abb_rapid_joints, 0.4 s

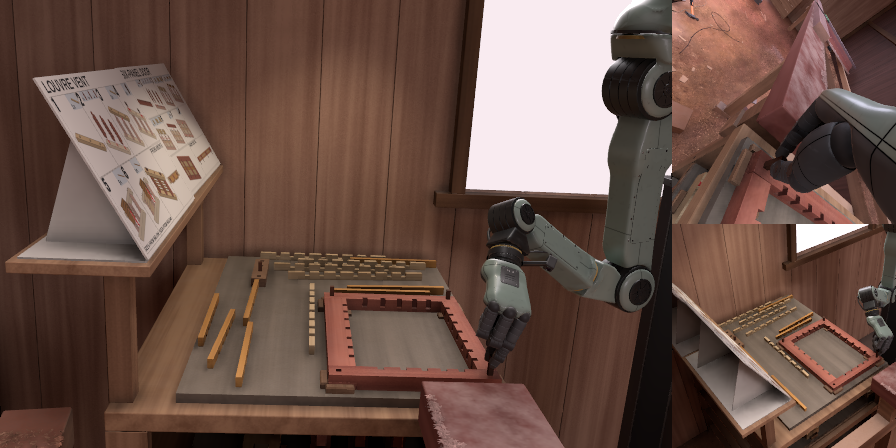R joints -17 -10 134 32 -92 -61, 391 219 82, 26 6 -96, 9 99 9, 0, tips 20 45 148, 22 68 150, 8 54 76, -14 52 67. Torso joints 612. Base. Camera 764 1267 592, -8 -96 -26, -100 7 5
MoveAbsJ [-17.5,-10.1,134.0,32.4,-91.7,-61.0], vmax, fine, tool0;
g_MoveTo 0.0;
Set_thumb [19.6,45.1,148.4];
Set_index [21.6,68.2,149.9];
Set_middle [8.4,54.1,76.1];
Set_ring [-13.5,52.0,67.2];
Set_torso [611.8];
Set_base [0.0,0.0,0.0];

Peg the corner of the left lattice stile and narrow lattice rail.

MoveAbsJ [-17.7,-11.0,132.8,32.3,-89.7,-62.1], vmax, fine, tool0;
g_MoveTo 0.5;
Set_thumb [20.7,54.7,145.4];
Set_index [22.8,59.0,146.9];
Set_middle [8.4,53.2,76.4];
Set_ring [-13.5,52.1,67.2];
Set_base [0.1,0.0,0.0];
